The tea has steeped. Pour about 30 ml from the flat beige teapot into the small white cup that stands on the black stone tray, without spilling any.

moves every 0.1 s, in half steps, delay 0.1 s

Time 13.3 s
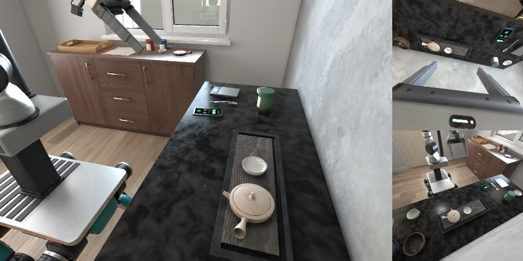C534 R468539415568572484519504598128e340462398

hold
R505506493503504500500
R512514483510512500500
R524530466521524501500
R535544448532536502500
R546556432541548503500
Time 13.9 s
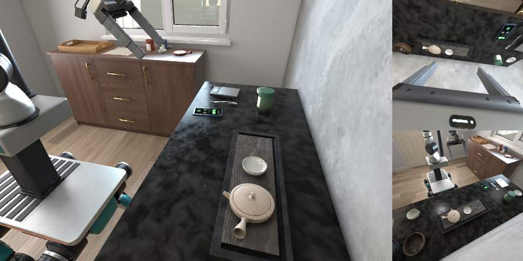C534 R471542411566573484528496596128e342462400

R551560423545554502500
R553562419548556502500
R553562419547556501500
R554562418547554501500
R553560419547554501500
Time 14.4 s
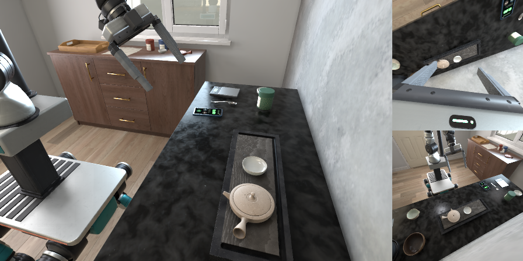C534 R483557393557581486566465567128e362463407

R553560416548556502500
R553560419548556502500
R554560420548556502500
R552560422547556501500
R552560422548556499500
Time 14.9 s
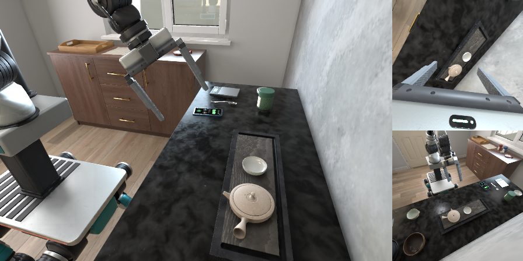C534 R494568376551585492584451523128e380467406

R554560420547554501500
R555560422548554502500
R556560424548554502500
R556560424550556501500
R556562424547556501500e576574441
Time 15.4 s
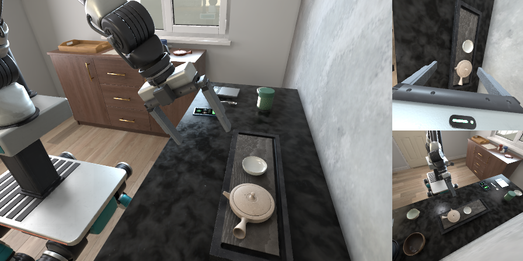C534 R506582359549587503583455469128e400479395

R558562425547556501500e573582441
R560564428547556501500e569590439
R560566431547556501500e561596435
R562568437547554501500e555602435
R559566449544550500500
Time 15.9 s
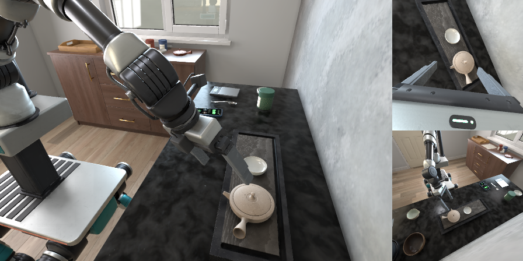C534 R520597342551585515557479421128e419502379

R555564460538546500500
R544552475530536499500
R534540488523526500500
R520522496513516500500
R510512500
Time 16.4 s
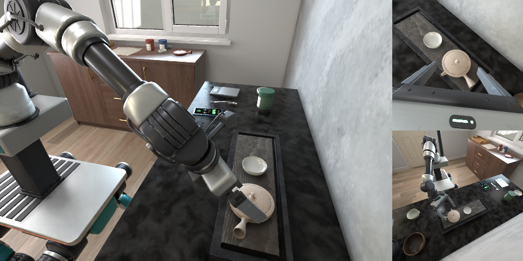C534 R530608336555581520534500406128e425518371

hold
hold
hold
hold
R503504503
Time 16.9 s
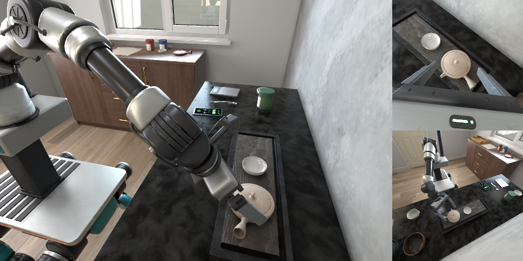C534 R530609337555581519533500406128e425518371

R507512505
R513522510500502500500
R517530512
R520534512
R522536508
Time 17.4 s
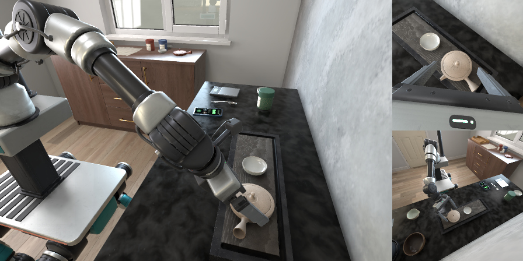C534 R533613339555581519533500405128e427522371

R521532506
R518528506
R514520504
R511512504
R506508501
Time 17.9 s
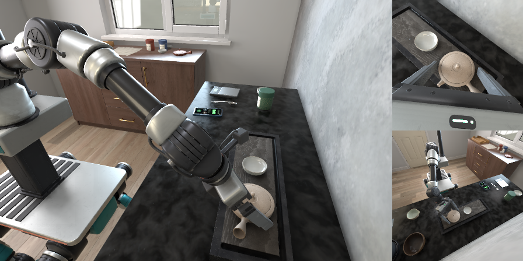C534 R536619340555581519532500405128e429529371

hold
hold
R500500500500500500460
R500500500500500500460
R500500500500500500460
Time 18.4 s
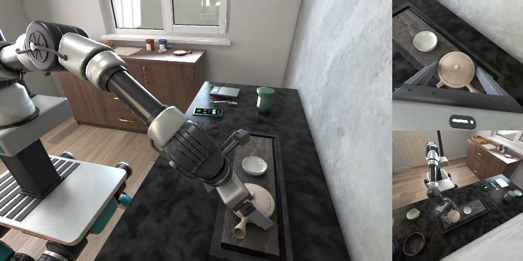C534 R537619340555581519532500405112e429529371

R500500500500500500490
R500500500500500500490
R500500500500500500490
hold
hold
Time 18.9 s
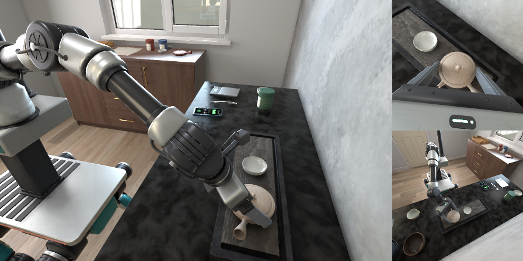C534 R537619340555581519532500405112e429529371

hold
hold
hold
hold
hold
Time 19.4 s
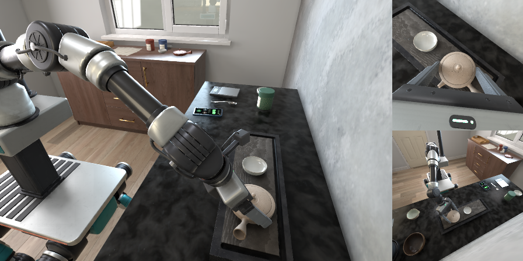C534 R537619340555581519532500405112e429529371

hold
hold
R500494500
R500488500
R500474500500502500500
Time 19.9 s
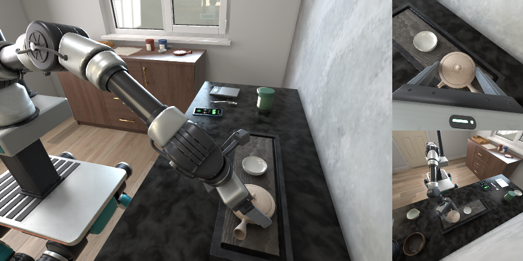C534 R537619340555581519532500405112e429529371

R501462502499504498500
R501458502499506498500
R501456504500510500500
R501462504500514500500
R504468505502518499500
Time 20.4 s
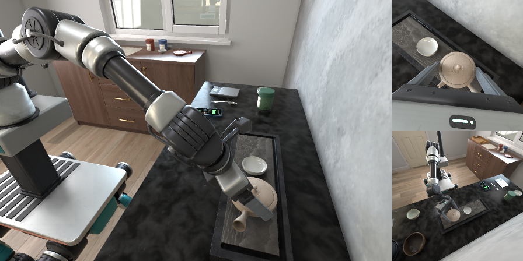C534 R537612340556581516528500404112e428524373

R502480506500522500500
R504486505500526500500
R502490506500528500500e504476546
R503492507500530500500e506480549
R503494507500534500500
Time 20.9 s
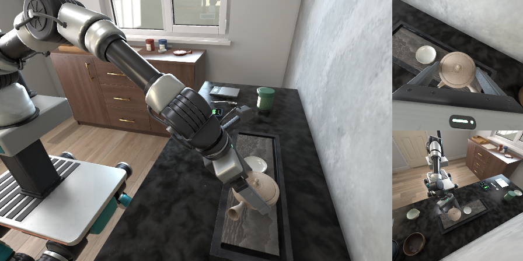C534 R538608342558581505508500400112e428516382

R503494507500536500500
R503494507500538500500
R502498509500538500500
R503498510500540500500
R502500512500540500500
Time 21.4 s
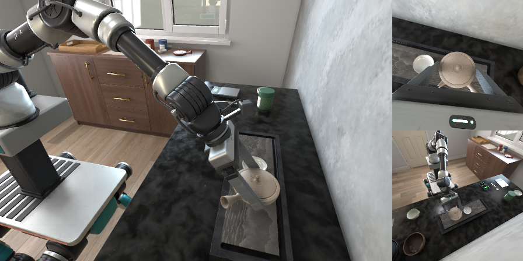C534 R538608343557581488479500402112e430514395

R503500510499540498500
R502500509499540498500
R502500509500540500500
R502502509500538500500
R502504509500536500500
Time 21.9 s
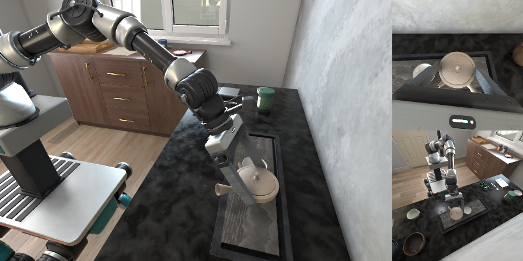C534 R539608345552581473453500412112e432519408

R500504510499534498500
R500504510499532498500
R500504510499528498500
R501504507500524500500
R499504506500522500500
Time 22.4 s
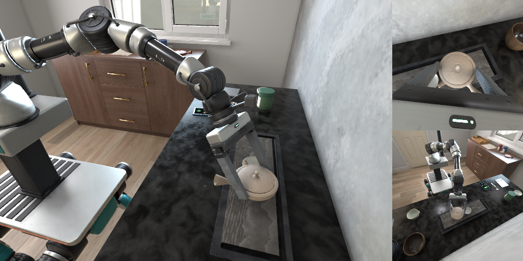C534 R539609347544581461433500426112e434528418

R500502503500518500500
R498504504500514500500
R500502503500510500500
R500500503
R498498501500504500500
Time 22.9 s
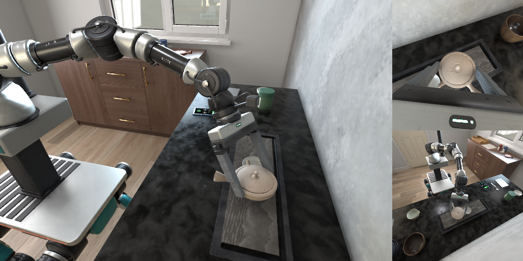C534 R539610348538581456424500435112e436535420

hold
R500498500
hold
hold
hold
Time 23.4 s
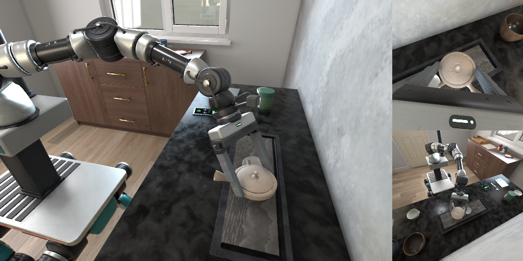C534 R539610348538581455424500435112e436535420

hold
hold
hold
R500502500497500500500
R499506498492500499500
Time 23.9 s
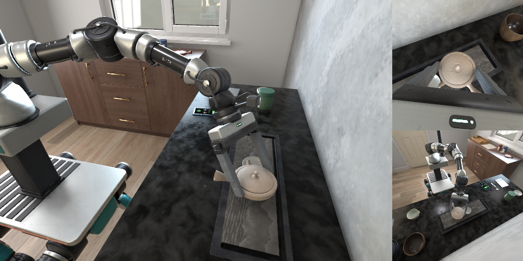C534 R539610348538581455424500435112e436535420

R499512498487500500500
R499514498484500500500
R500516497484500500500
R500516497483500498500
R500510500486500499500
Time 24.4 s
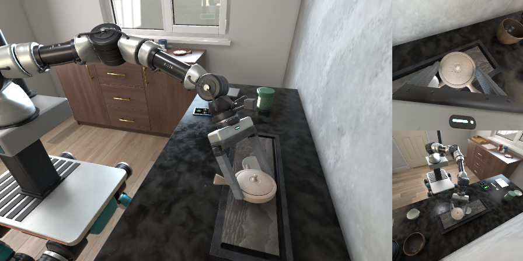C534 R539614348538576447424493436112e436541425

R498506501487500500500
hold
R498498501494500499500
hold
R500496500497500500500
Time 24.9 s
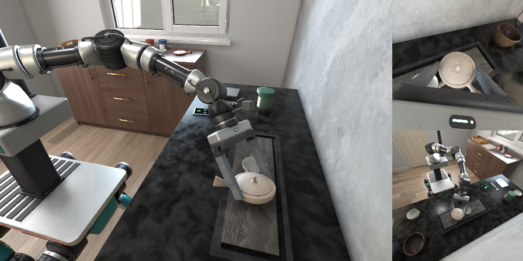C534 R539615348538572442424490436112e435544428

hold
hold
hold
hold
hold
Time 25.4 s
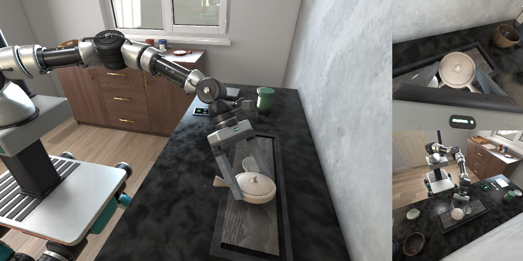C534 R539615348538572442424489436112e435544428

hold
hold
R500498500497500500500
hold
hold
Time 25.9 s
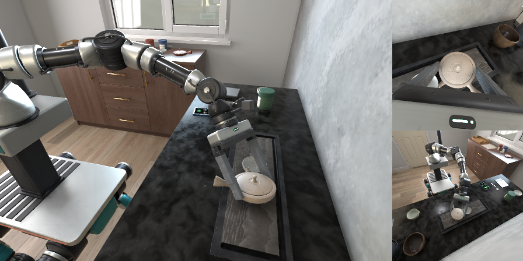C534 R539614348538571441424489436112e435544428

hold
hold
hold
hold
hold
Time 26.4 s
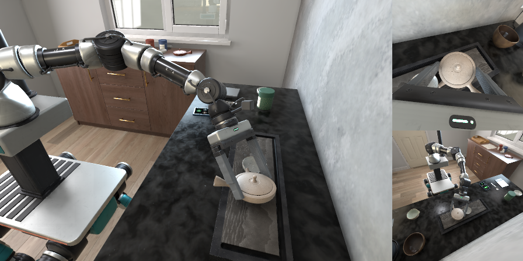C534 R539614348538571441424488436112e435545429

hold
hold
hold
hold
hold
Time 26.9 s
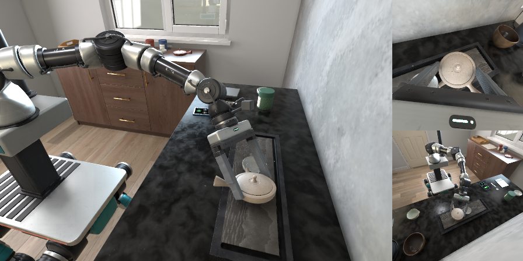C534 R539615348538571441424488436112e435545429

hold
hold
hold
hold
hold
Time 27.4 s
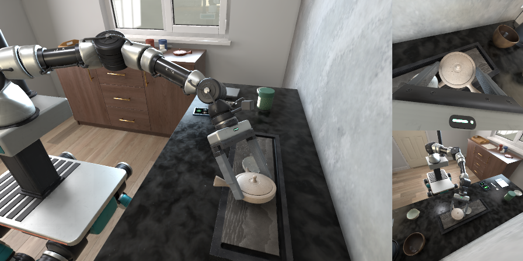C534 R539615348538571441424488436112e435545429

hold
hold
hold
hold
R500496500497500500500
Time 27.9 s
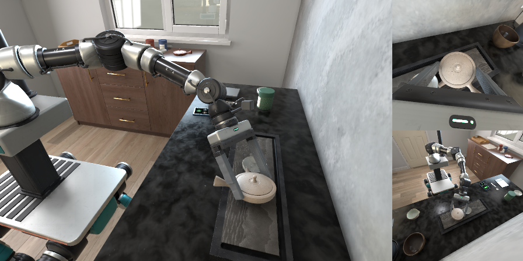C534 R539615348538571441424488436112e435545429

hold
hold
hold
hold
hold
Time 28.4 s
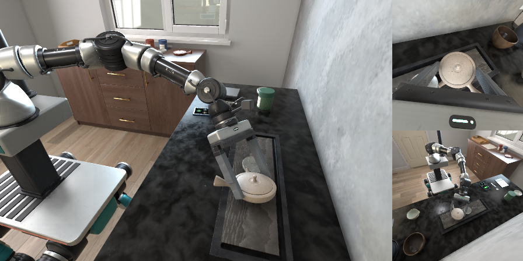C534 R539614348538570440424488436112e435545429

hold
hold
hold
hold
hold
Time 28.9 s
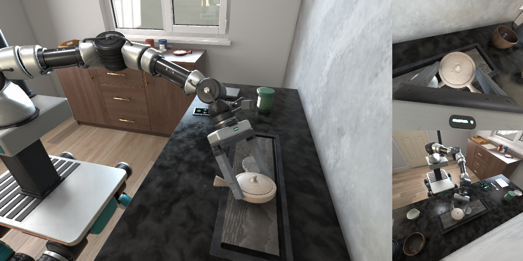C534 R539614348538570440424488436112e435545429

hold
hold
hold
hold
hold
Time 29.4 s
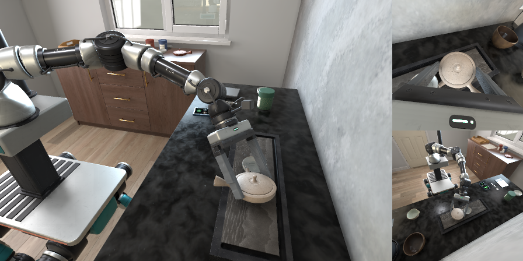C534 R539614348538570440424488436112e435545429

hold
hold
hold
hold
hold
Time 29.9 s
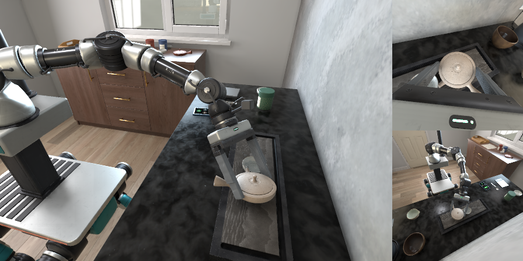C534 R539614348538570440424488436112e435545429

hold
hold
R500498500497500500500
hold
hold
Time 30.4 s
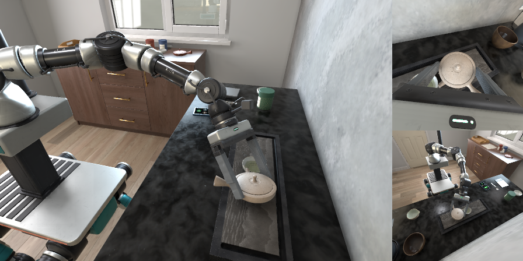C534 R539614348538570440424487437112e435545429

hold
hold
hold
hold
hold
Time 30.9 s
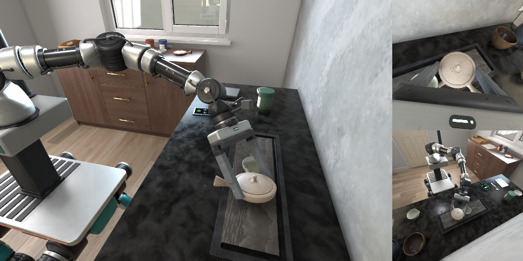C534 R539614348538570439424487437112e435546429

R498496501
R498496501497500500500
hold
hold
hold
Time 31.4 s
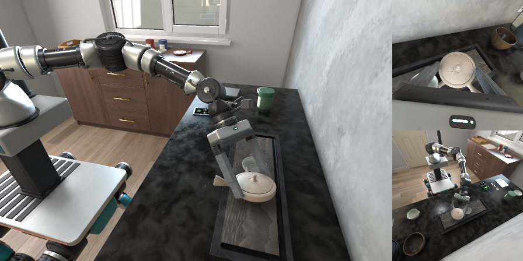C534 R539614348538569439424486437112e435546430

R500498500
hold
hold
hold
R500498500498500501500
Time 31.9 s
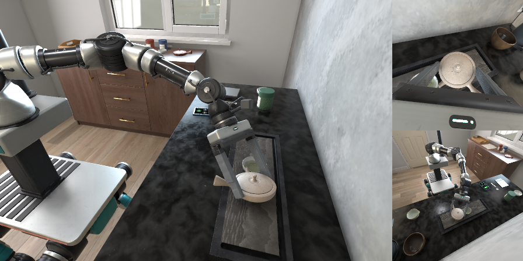C534 R539614348538569439424486437112e435546430

R500496500497500500500
hold
hold
R503498497
R506498495497500500500
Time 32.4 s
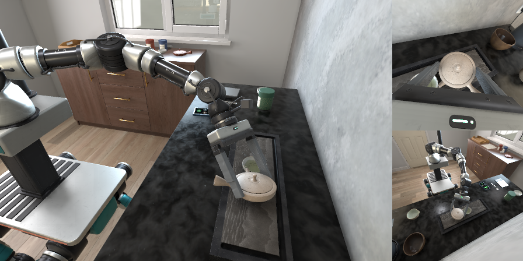C534 R539614348538568438424486437112e435547431

R511496491
R512496490
R516496487
R517498489497500500500
R517498492
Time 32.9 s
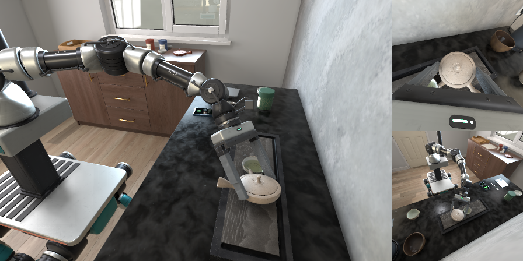C534 R542613346538568437424485437112e436548427

R513498494
R512496496
R509496495
hold
R501498502497500500500
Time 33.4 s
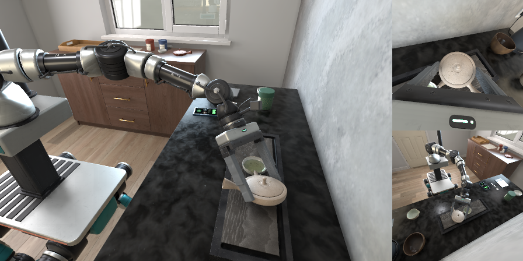C534 R545613344538567436424484437112e437551422

hold
hold
hold
hold
R501498502
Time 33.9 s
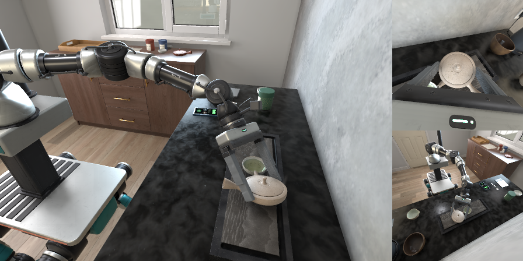C534 R544613344538566435424483438112e437551423

hold
hold
hold
hold
hold
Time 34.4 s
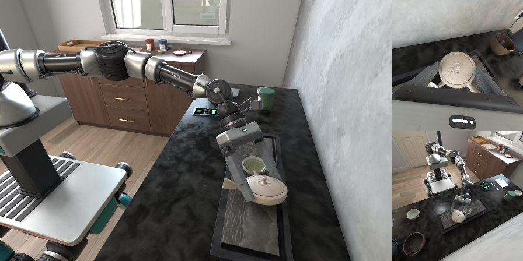C534 R545613344538566435424483438112e437551423

hold
hold
hold
hold
hold
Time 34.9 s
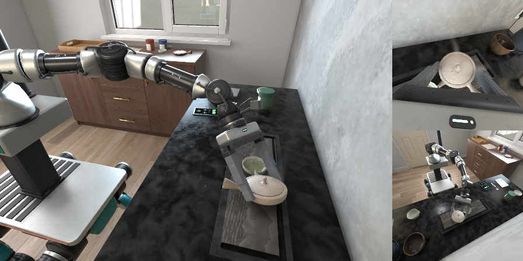C534 R545613344538566435424484438112e437551423

R500496500497500500500
hold
hold
hold
hold
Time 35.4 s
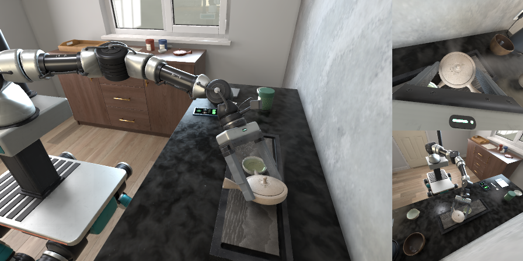C534 R545613344538565435424483438112e437552423

hold
hold
hold
R500498500498500501500
hold
